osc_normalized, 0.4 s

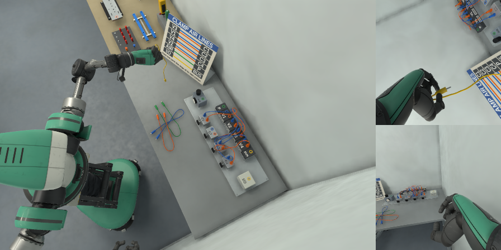R 415 -258 322, 7 70 -71, 98 9 19, 13, tips 17 27 107, 17 67 108, 6 43 74, -10 41 66, -22 39 60. L 439 561 511, 31 91 -29, -95 32 0, 0, tips 18 -36 107, 19 -57 109, 6 -45 62, -10 -43 56, -22 -42 51. Base. Camera 646 -157 1425, -3 37 -93, 100 9 0

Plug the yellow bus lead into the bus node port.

[0.000, 0.000, 0.000, 0.000, 0.000, 0.000, 0.73, 0.000, 0.000, 0.000, 0.000, 0.000, 0.000, 0.000, 0.000, 0.000, 0.000, 0.000, 0.000, 0.000, 0.000, 0.000, -0.008, -0.204, 0.011, 0.001, 0.000, -0.152, 1.00, -0.001, 0.023, 0.016, -0.003, -0.021, 0.015, 0.000, 0.000, 0.000, 0.000, 0.000, 0.000, 0.000, 0.000, 0.000, 0.000, 0.000, 0.000]
